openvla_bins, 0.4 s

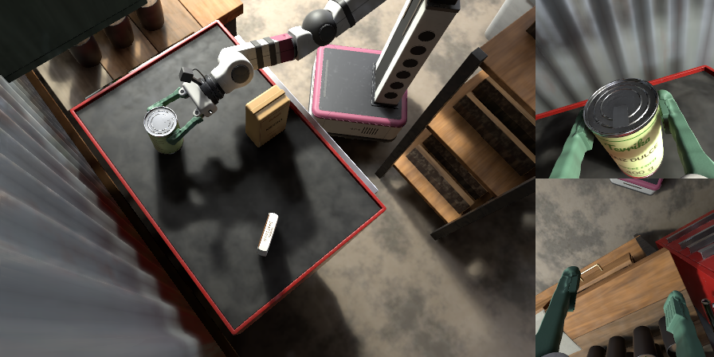R -83 -742 1214, -4 32 95, -11 94 -33, 100. L -239 -125 1030, -81 59 5, -56 -79 24, 73. Camera 1030, 4 -32 -95

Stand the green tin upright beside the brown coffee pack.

128 128 128 128 128 128 255 137 118 118 128 124 115 160
